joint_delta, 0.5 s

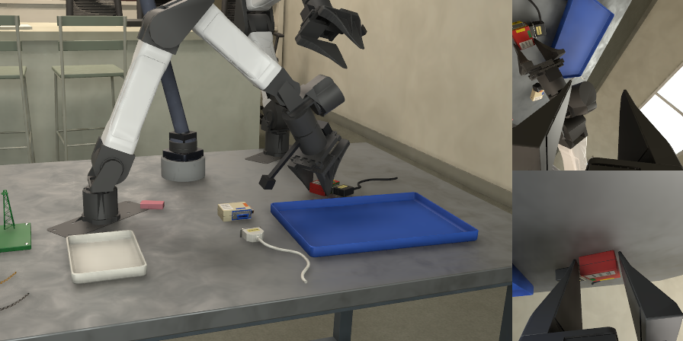R joints 53 23 108 15 74 -21, 306 81 14, 11 60 -79, -98 18 0, 48. L joints 26 -37 109 58 82 -80, 305 201 285, 62 -46 -63, 66 -13 74, 59. Camera 917 -1048 434, -54 79 -29, 82 57 3

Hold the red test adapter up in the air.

R500496489531503501482
